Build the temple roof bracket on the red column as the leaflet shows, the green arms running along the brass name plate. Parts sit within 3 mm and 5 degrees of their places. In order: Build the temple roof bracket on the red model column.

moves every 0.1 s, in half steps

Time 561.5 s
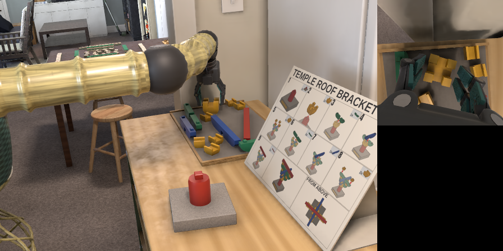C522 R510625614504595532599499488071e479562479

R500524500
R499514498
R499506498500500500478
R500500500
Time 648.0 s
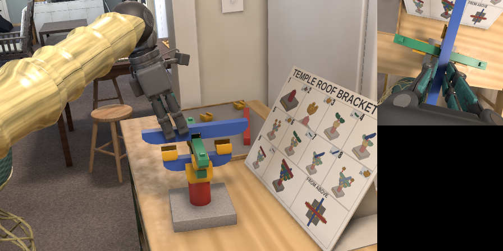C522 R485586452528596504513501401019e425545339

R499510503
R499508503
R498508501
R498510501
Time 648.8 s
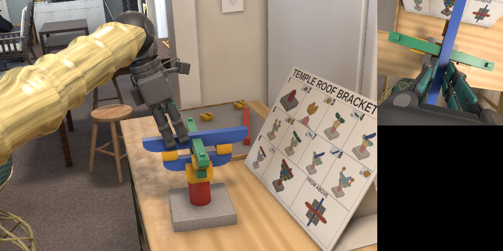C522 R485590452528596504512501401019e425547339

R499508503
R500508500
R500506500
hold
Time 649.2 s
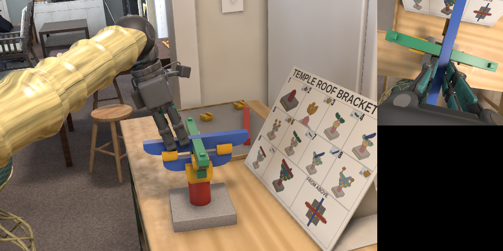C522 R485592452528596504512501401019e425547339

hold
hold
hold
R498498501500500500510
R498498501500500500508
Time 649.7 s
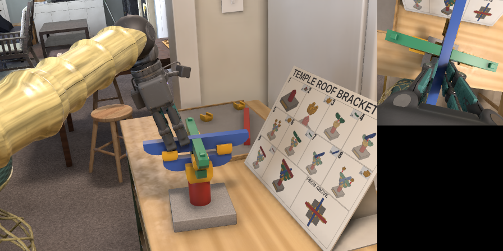C522 R485592452528596504512501401019e425547339

hold
hold
R500492500
R500474500
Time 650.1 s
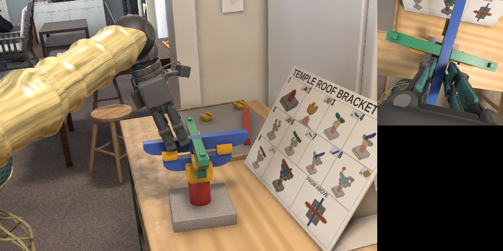C522 R485591452528596504512501401028e425547339

R501456504
R503442512
R509442530497500499510
R516454559e557466548
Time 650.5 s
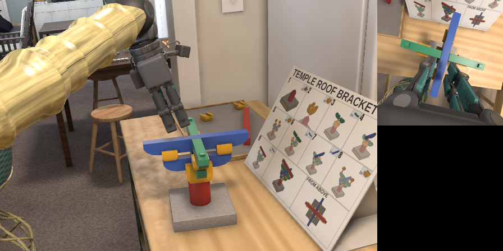C522 R486580455528596504512500401028e428542342

R525468587500500500520e574464566
R532482604e582462582
R533492613500498500500e584462591
R534500617501494497500e580468596
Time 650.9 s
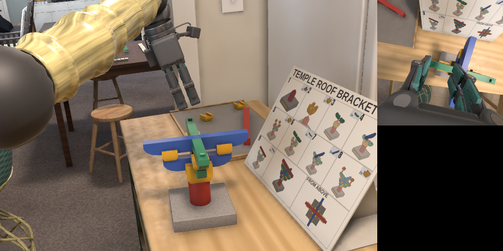C522 R492575476528596504512500401048e446534359

R534506617501492497500e573474596
R535510614501492497500e567480597
R535512614501492497500e562486598
R535516614501492497500e559492600
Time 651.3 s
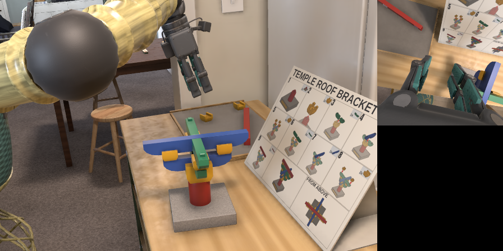C522 R500577501529596505518499402048e461529381

R534520617503492498500
R533522616503492498500
R533524613502492496500
R535524614502492496500e537508601
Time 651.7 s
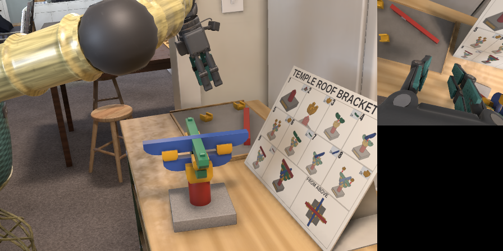C522 R508582526529595507524500403048e472528404

R535526614501492497500e534514603
R535528612501492497500e528514602
R535530612502492496500e524516602
R534532610502490496500e519520603
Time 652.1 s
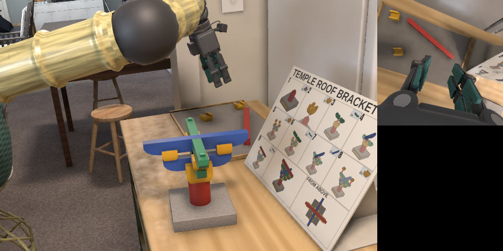C522 R514587548529595508528500404048e478531428

R532534611502490496500e515522604
R534536610502492496500
R534536610502492496500
R533538608502492496500
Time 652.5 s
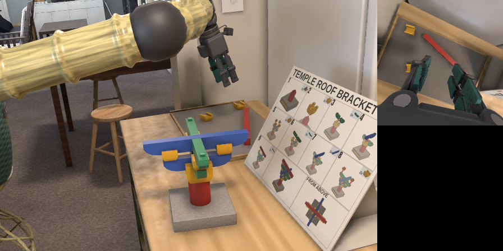C522 R522595575530595511535500406048e481535452

R533542608
R534546607502496496500
R533550606
R531554602
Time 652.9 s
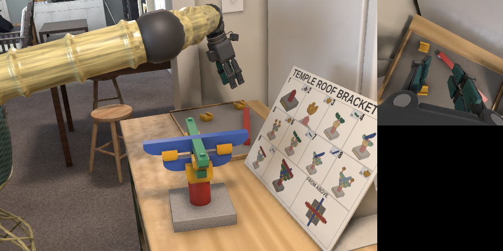C522 R529604596530595512538500408048e478543477

R529558592
R525562575
R518556551
R510548525
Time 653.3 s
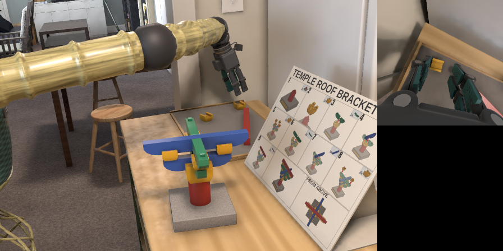C522 R534618616530595512538500408048e472553498

R506530505
R503514498
hold
hold
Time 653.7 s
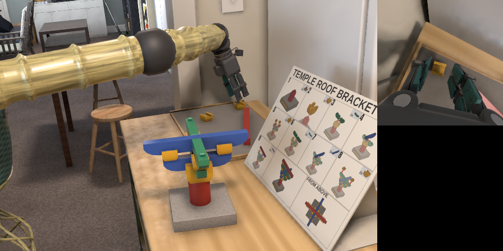C522 R535622617531594513538500408048e472555499

R500522500
R500544500501498502500
R500550500
R500540500500500500500
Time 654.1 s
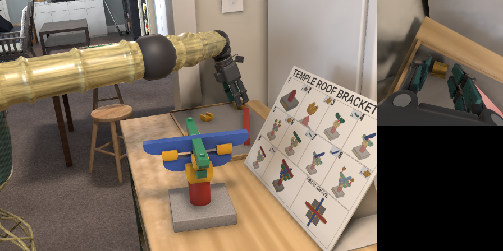C522 R535629617530594513539500408048e472559499

R498522501
R498508501500500500477
hold
hold
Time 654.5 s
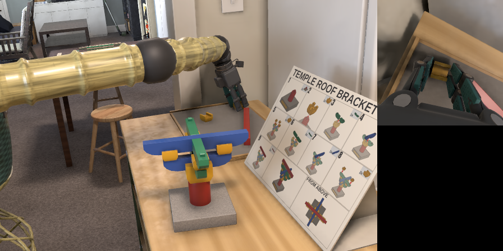C522 R535632617530594513539500408042e472561500

hold
R499496498
R499482498e503496493
R499464496e504488492
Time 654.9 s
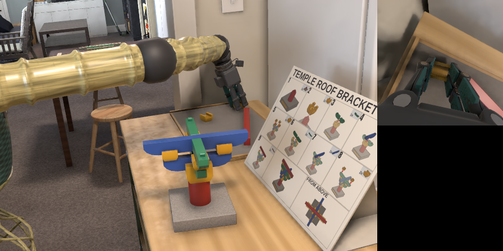C522 R535631617530594513539500408033e472560499

R495444479
R492432457
R489428430
R484432409
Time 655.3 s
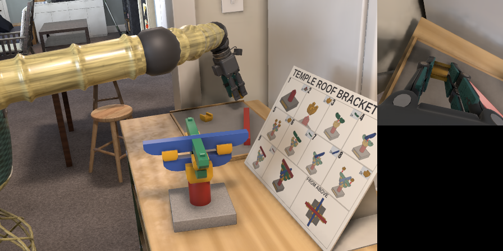C522 R533618608531594513539500408033e476552487

R481440394498502501500
R479448391499504503500
R478452389499504503500
R478456387498506501500
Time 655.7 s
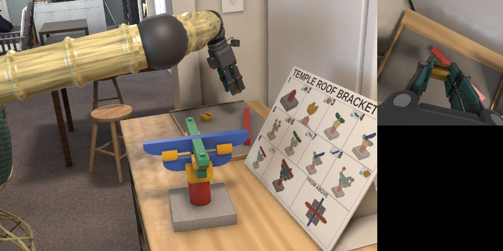C522 R529606585532594513537501407033e481542462

R478460387497506502500e503476387
R478464387498508504500
R480466385499508503500
R477468385498508501500
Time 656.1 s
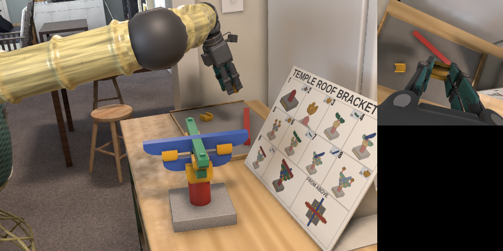C522 R524597561532594512532501405033e480536437

R476468383498508501500
R476470383497508502500
R478472382498508504500e473490393
R478474382499508503500e469500391
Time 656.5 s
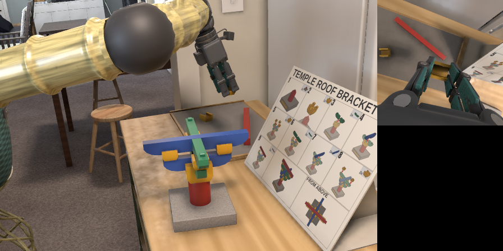C522 R519591535533594509527500404033e475532412

R478474382498508501500
R476476383498508501500
R476478383498508501500
R476478383498508501500e448506395
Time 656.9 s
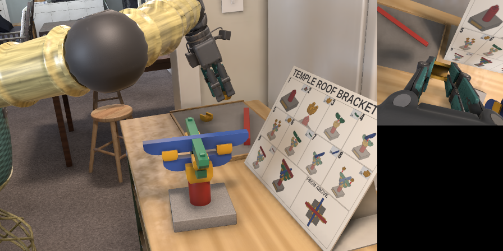C522 R514585510534594508521501402033e466531389

R476478380498508501500e444512400
R476480380498508501500e438510402
R476482383499508503500e435516404
R476482383498508501500
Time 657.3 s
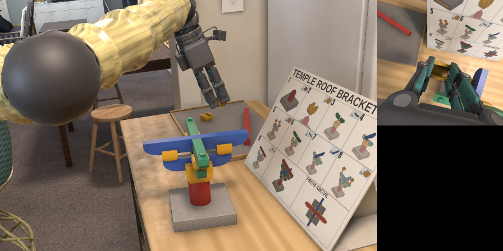C522 R508581484534594506516501401033e453534367

R476484380498506501500
R475486382498504501500
R475490382
R475490382498502501500
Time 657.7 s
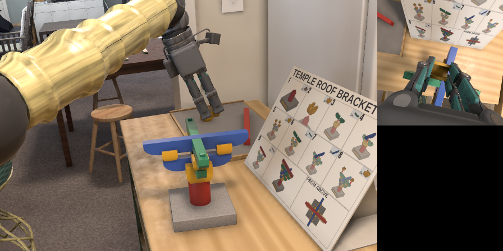C522 R503578458534594505513501401033e435539347

R476494383
R478498389498502501500
R480508407
R485514428
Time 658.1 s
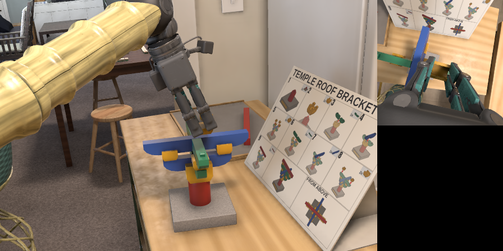C522 R499577437534594505512501401033e416548333

R491524458
R496530483
R499520496
R500506500
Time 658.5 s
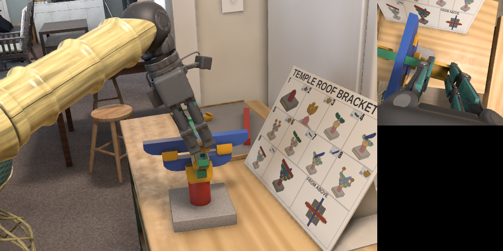C522 R497583429533594504512500401033e411551330

hold
hold
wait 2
R499498503
hold
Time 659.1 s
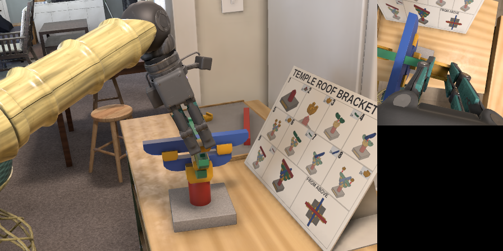C522 R497583429533594504512500401033e411551330

hold
hold
R498500501
R500506500
R500510500501500502500
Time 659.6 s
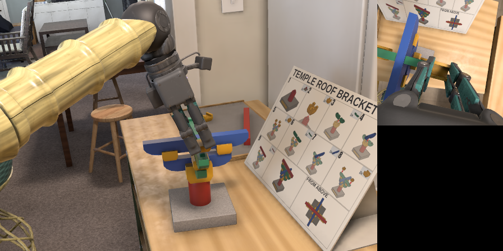C522 R497583429533594504512500401033e411551330

R501510502
R499508503
R499508503
R498508501
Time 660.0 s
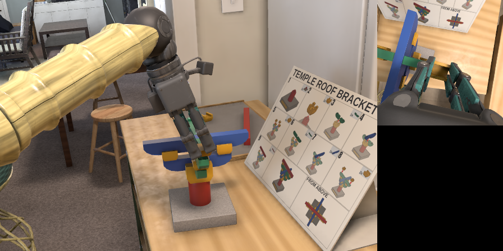C522 R498586429533594504512501401033e411552330

R498504501
hold
hold
R499498503498500501510
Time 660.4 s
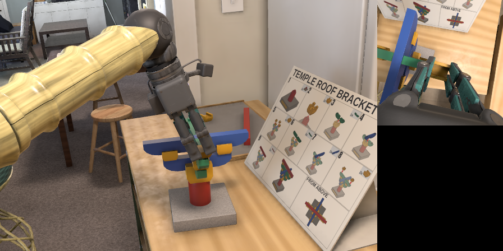C522 R497586429533594504512501401033e410552330

R499498503498500501509
hold
hold
R500492500
